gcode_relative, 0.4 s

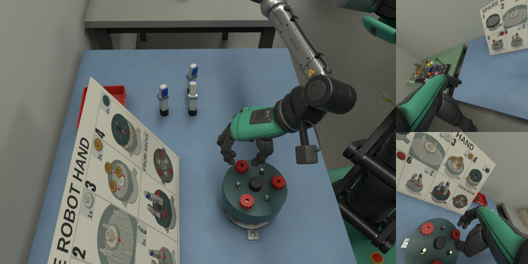R 522 -210 128, 0 0 -100, 53 -84 0, 30, tips 14 24 124, 24 69 125, 7 70 125, -10 41 60, -22 41 54. L 543 178 241, 0 0 -100, -100 0 0, 96, tips 15 12 123, 21 -106 124, 4 -106 125, -12 -107 122, -28 -104 102. Base. Camera 849 8 686, -42 -46 -78, -75 66 2

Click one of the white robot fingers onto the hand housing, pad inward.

T1 G91 G1 X0.0 Y0.0 Z0.0 A0.0 B0.0 C0.0 S52.8
T1 M100 (thumb) 1.0 -25.3 1.2
T1 M100 (index) -5.5 28.6 0.9
T1 M100 (middle) -1.0 -25.0 -30.0
T1 M100 (ring) 0.1 -0.1 1.5
